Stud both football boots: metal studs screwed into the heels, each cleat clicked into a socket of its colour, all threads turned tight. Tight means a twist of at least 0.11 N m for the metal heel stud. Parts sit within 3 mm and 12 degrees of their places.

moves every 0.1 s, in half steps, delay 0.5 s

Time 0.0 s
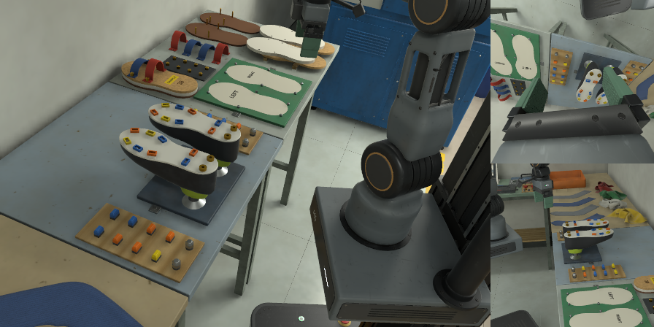C540 R548618502500600501502501400094e585558427

hold
B499500496
B497500487
B494500474
B490500460
R502500501 B488501449
B486501441
B484501435
B482501430
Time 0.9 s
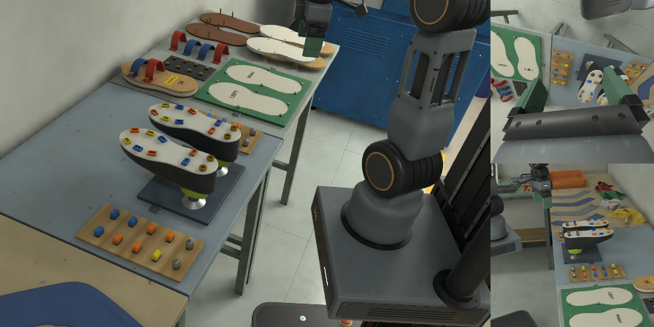C540 R551618504500600501499501400094e586558427

B482501427
B482501426
R500500500 B483501427
B484501432
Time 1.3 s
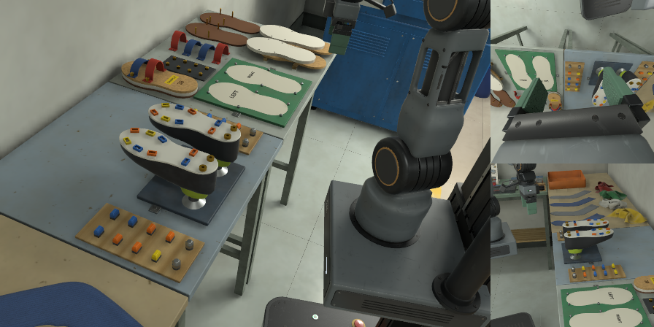C540 R568618510500600501485501401094e592558429

B485501439
B487501448
B489501458
B492500470
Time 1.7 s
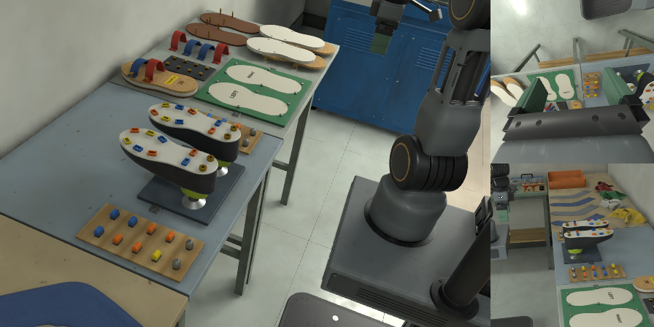C540 R601618515500600501461501408094e603558431

R498500500 B496500483
R496500501 B501500495
B512500502
R498500500 B527500505
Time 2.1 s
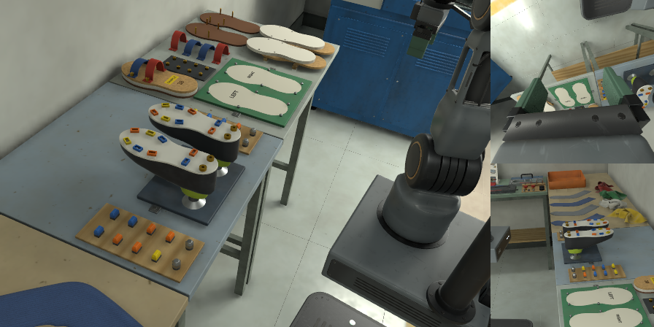C540 R625618514500600501445501416094e612558431

B541501507
B548501509
B547501507
B537500504
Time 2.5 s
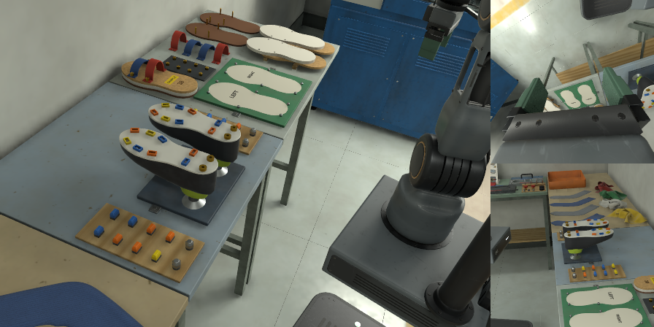C540 R630618513500600501442501419094e615558430

B523500502
hold
hold
hold
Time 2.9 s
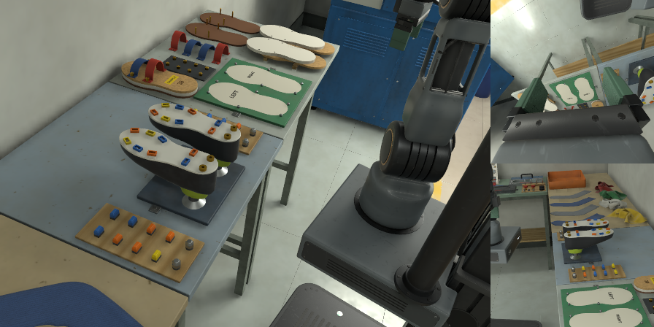C540 R612618524500600501444501417094e601558439

hold
R498500500
hold
hold
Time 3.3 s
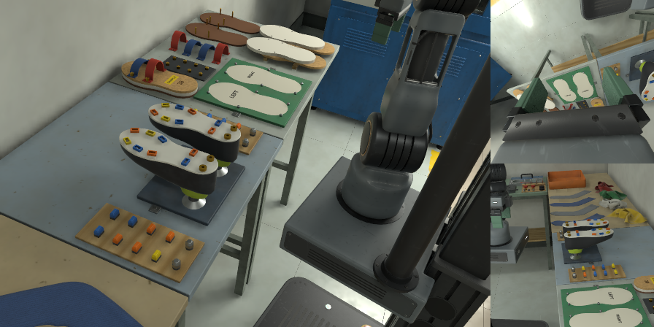C540 R604618529500600501444501417094e592558445

hold
R479504499498496500460
R456512498498490500460
R428522499500482500460
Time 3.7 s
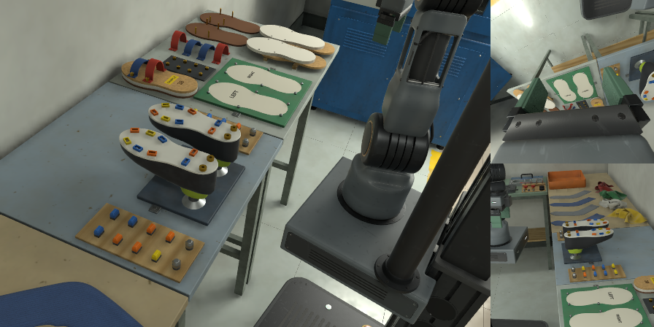C540 R605618528500600501444501417094e592558445

R405530499500474500500
R392542498500466500460
R388550499500460500460
R388556499500456502460
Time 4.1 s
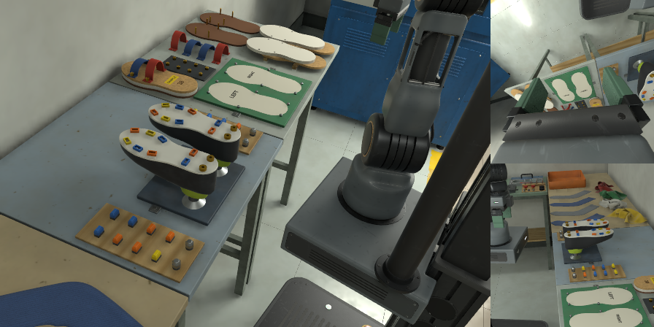C540 R601619528500600500446500416094e592558445

R392564498499454502500
R396570497499454502500
R399576498500452502500
R405584499500452502500
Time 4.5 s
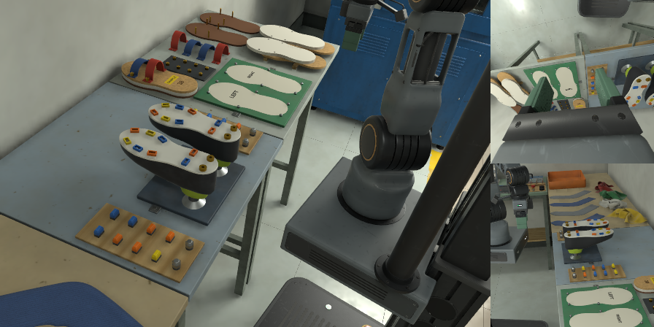C540 R583625528501600500462500407072e590558446

R413590499500452502500
R421598499500454502500
R428604499500456502500
R438610499500458500500
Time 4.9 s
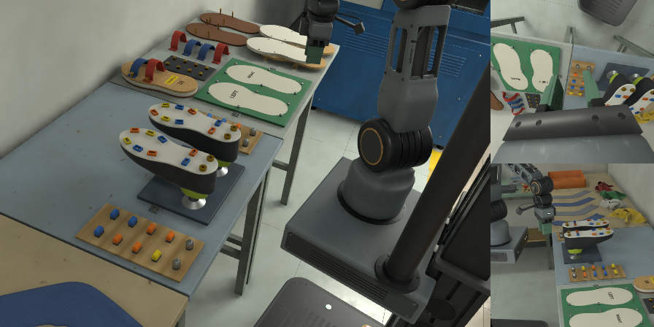C540 R557641528500600500500500400032e585560454

R451612500500462500500
R465614498500470502500
R477606499500480502500
R488582501500488502500
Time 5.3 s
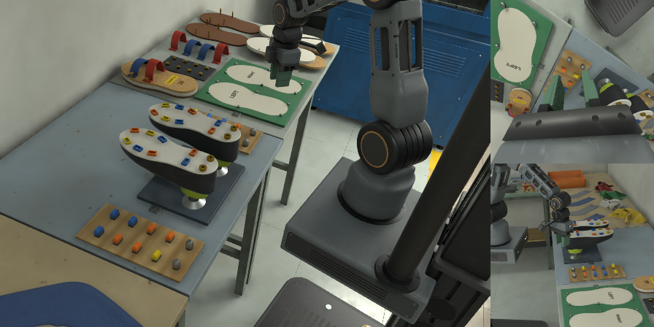C540 R538662528500600500536500407032e574565465

R496554501
R500528500
R500512500
hold
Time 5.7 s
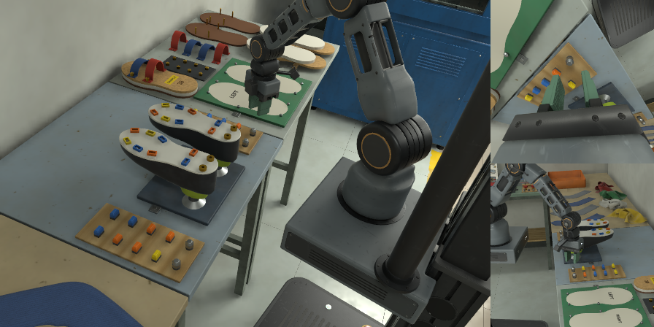C540 R528683528501600500557499418032e562575477

hold
hold
hold
hold
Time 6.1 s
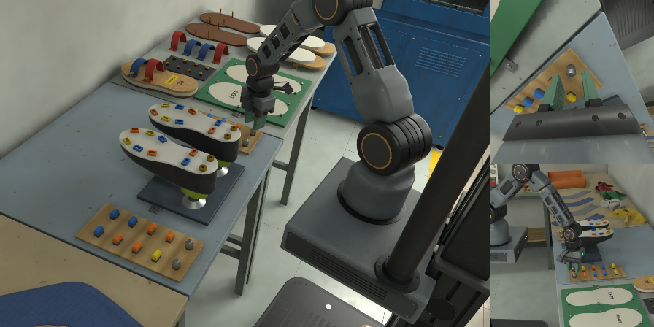C540 R527697528500600500561500421032e558582483

R500512502
R501524504
R501528504
R500526502
R500518500
R500510500501502498468
R500506498
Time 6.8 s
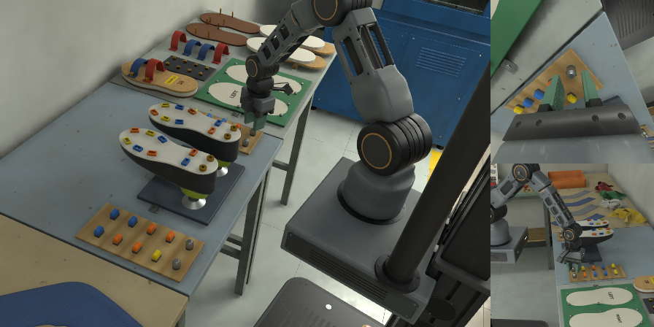C540 R527698528500600500561500421032e557583484

R500502498500500500500
hold
hold
hold
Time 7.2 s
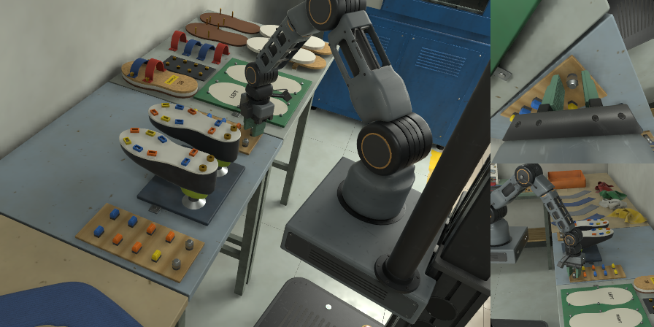C540 R527704529500600500561500421032e556587486

R500498500
R500484500
R500466500500498500500
R500442498500490500500
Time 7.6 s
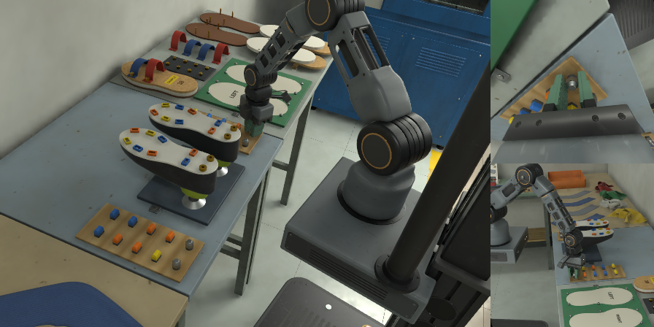C540 R527704529501600500560500420021e555587486

R499422494500480500500
R494406483500466500500
R489400472498454500500
R483402457498446500500
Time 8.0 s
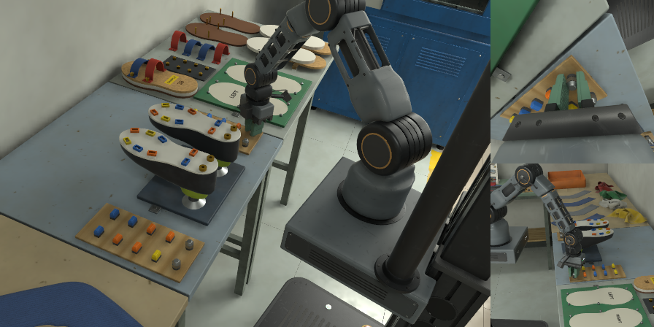C540 R527703529500600500560500420017e556586486

R478412444500442500500
R472424429500440500500
R469438417498442499500
R465454410498444500500
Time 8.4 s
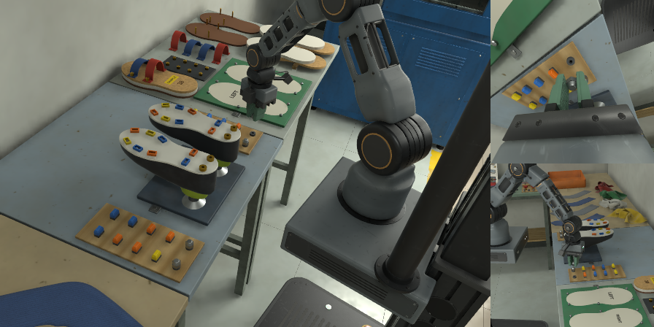C540 R526686527500600501572500431017e560577478

R465470406498448500500
R465488408498458500500
R470502419500472500500
R478514446500486500500
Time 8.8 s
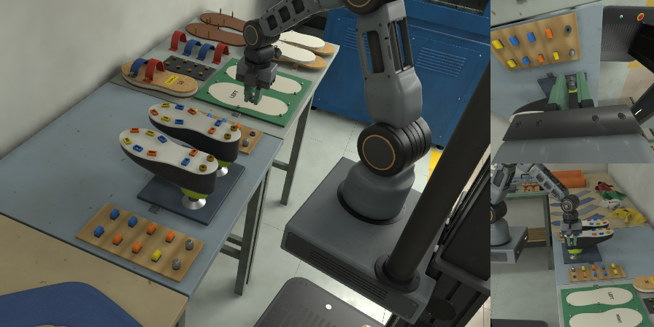C540 R521666515500600501595500468017e566567463

R489518472
R495514489
R499506494
hold
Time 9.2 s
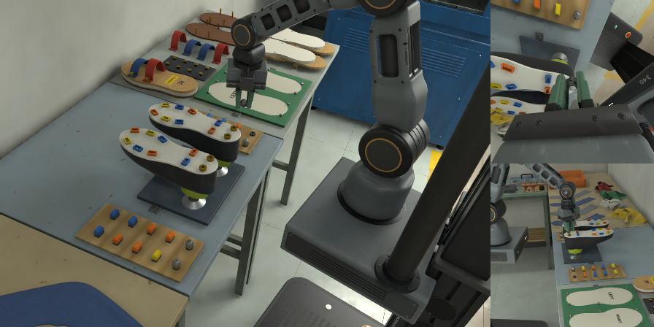C540 R513659494500600501600500506017e569562452

hold
hold
hold
hold
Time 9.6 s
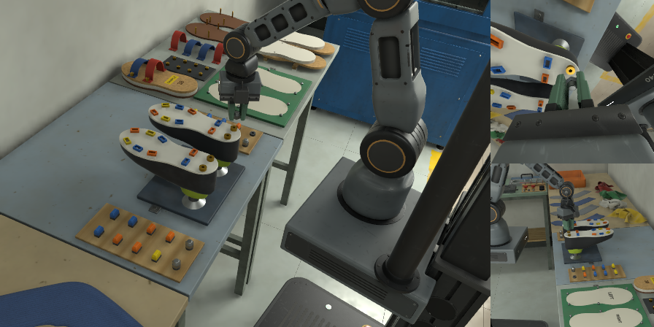C540 R510662486500600501599500513017e568562450

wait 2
R496510501498500500500
R496522501
R496524501
R498518500
R500514500
R500510500
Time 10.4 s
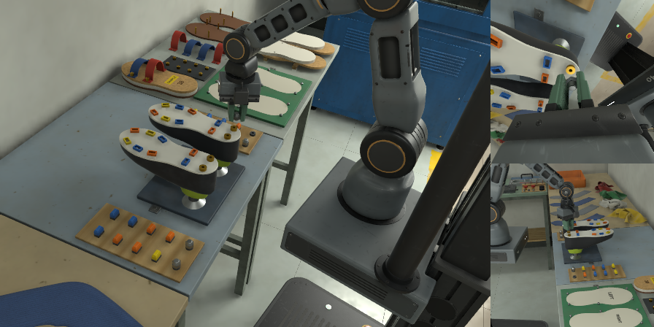C540 R510662486500600501599500512017e568562450

R500506500
R500506500
R500506500
R500504500
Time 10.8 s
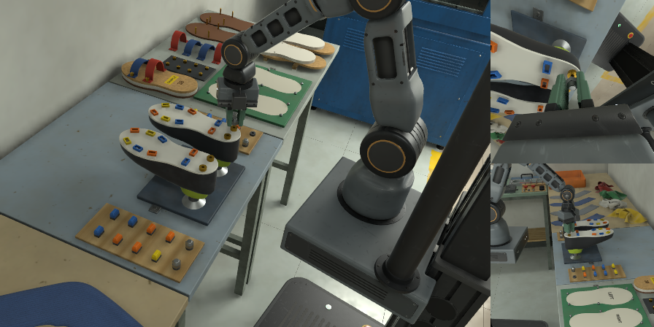C540 R509667486500600500599500512017e565563452

hold
hold
R500504500500516500500
R500504500500536500500
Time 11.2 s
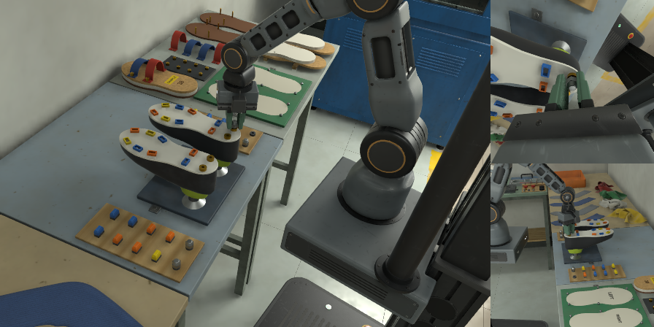C540 R509668486500600500599500512017e564564452

R500504500500558500500
R500502500500576500500
R500502500500592498500
R500502500500606498500
R500502500502610500500
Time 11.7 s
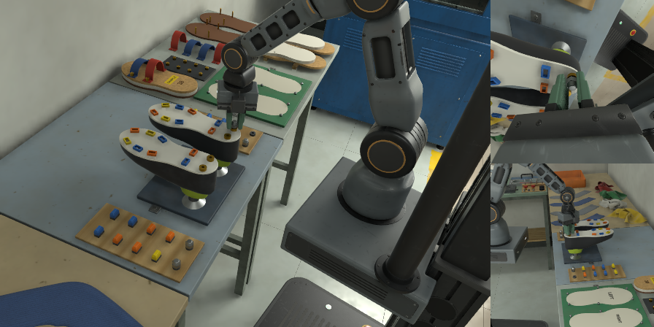C540 R509668486500600500600500504017e564564452

R500502500502612500500
R500502500500612498500
R498502500500610500500
R498502500502610500500
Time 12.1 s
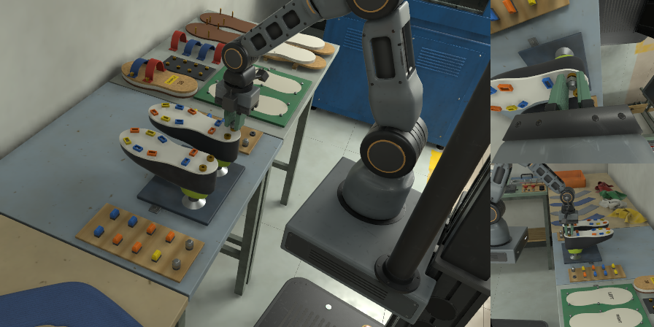C540 R509668486500600500583500445017e564564452

R498502500500610498500
R498502500500612500500
R498502500502612500500
R498502500502610500500
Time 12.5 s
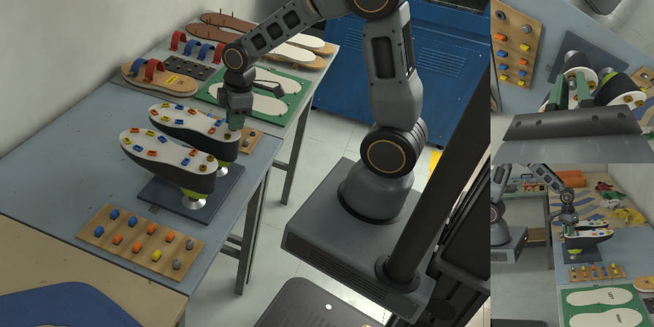C540 R509669486499600500513500401017e564564452

R498502500502610500500
R498502500502610500500
R498502500502612500500
R498502500500610500500
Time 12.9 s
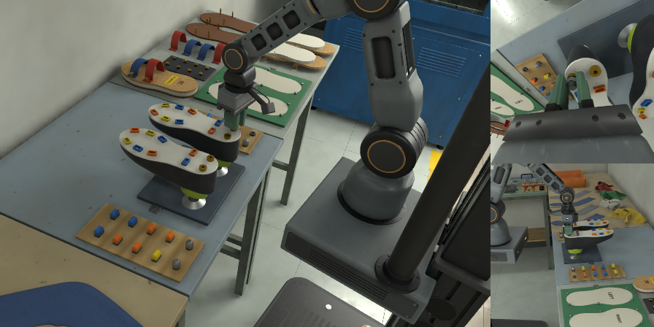C540 R509669486499600500435500424017e564564452

R500502502500610498500
R500502502501612498500
R500502502501612498500
R500502500502610500500
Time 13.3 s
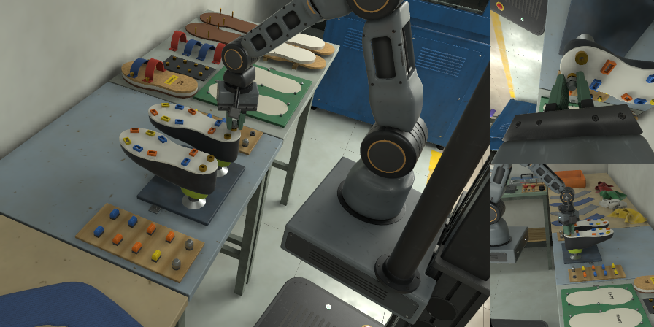C540 R509669486500600500400500498017e564564452

R500502500502608500500
R500502500500598500500
R500502500500584500500
R500502500501566498500
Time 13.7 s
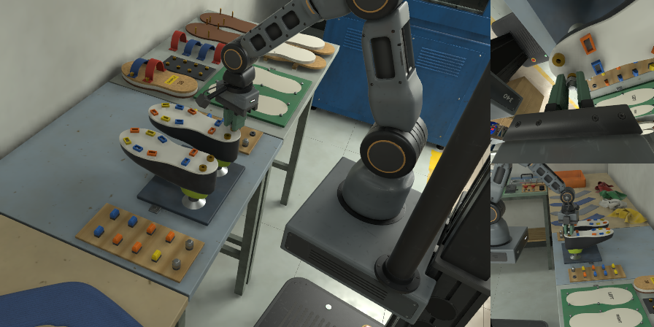C540 R509669486500600500433500574017e564564452

R500502500500546498500
R500502500500524500500
hold
hold
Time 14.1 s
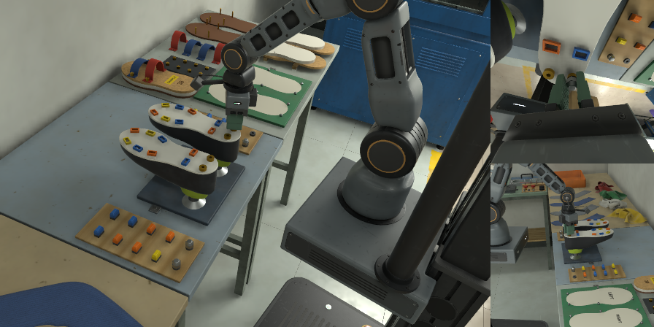C540 R509669486500600500504500600017e564564452

R500502500500498500510
R500502500500498500507
hold
hold
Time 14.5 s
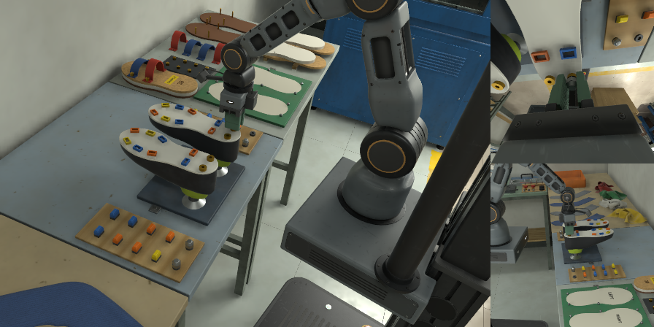C540 R509669486500600500533500594017e564564452

R500500500500496500500
R500498500500472500500
R500498500500444500500
R500500500500420500500
R500500502498402500500
R500500502498392500500
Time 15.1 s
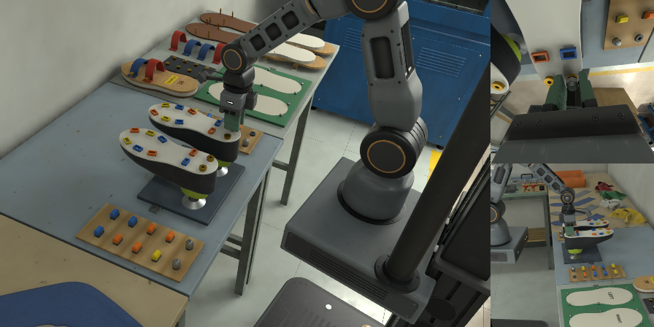C540 R509669486500600500533500594024e564564452

R500500500500392500500
R500500500500392500500
R500500500498392500500
R500500500498392500500
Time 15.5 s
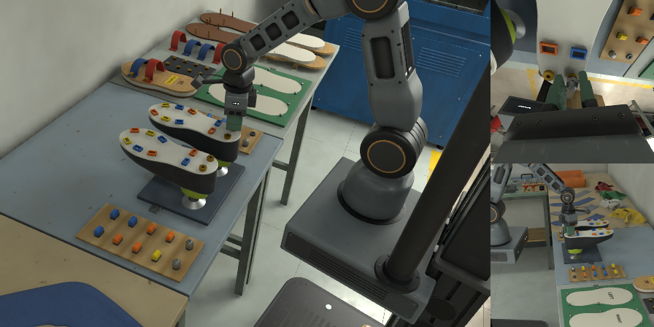C540 R509669486500600500495500600024e564564452

R500500500498394500500
R500500500498392500500
R500500500500392502500
R500500500500392502500
